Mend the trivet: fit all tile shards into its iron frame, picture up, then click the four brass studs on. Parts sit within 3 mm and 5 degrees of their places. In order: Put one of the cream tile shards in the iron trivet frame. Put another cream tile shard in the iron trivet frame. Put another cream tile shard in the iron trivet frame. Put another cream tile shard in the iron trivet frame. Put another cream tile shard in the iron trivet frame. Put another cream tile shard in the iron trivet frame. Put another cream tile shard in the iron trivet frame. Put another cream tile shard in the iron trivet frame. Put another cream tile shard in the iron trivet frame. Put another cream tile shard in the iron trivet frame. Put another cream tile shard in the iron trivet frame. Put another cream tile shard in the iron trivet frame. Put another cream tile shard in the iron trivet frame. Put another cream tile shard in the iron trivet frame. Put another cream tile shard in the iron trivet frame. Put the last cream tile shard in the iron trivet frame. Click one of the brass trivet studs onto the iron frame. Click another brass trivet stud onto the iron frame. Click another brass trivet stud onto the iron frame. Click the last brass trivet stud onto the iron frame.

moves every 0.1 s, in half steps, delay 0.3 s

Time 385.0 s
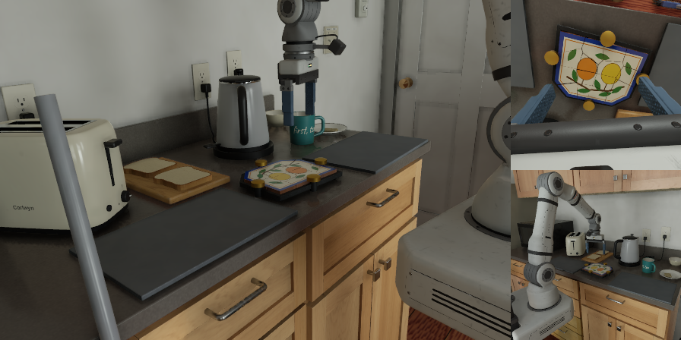C518 R523550484500600500452500412110e581443429

hold
hold
hold
hold
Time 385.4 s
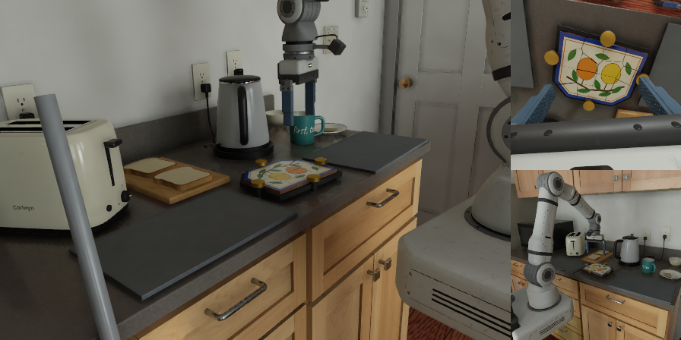C518 R523550484500600500452500412110e581443429

hold
hold
hold
hold
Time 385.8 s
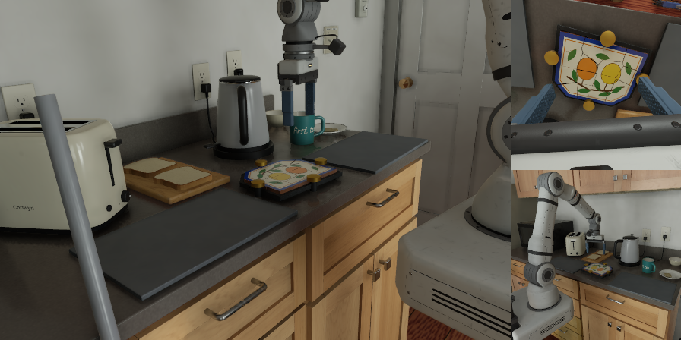C518 R523550484500600500452500412110e581443429

done
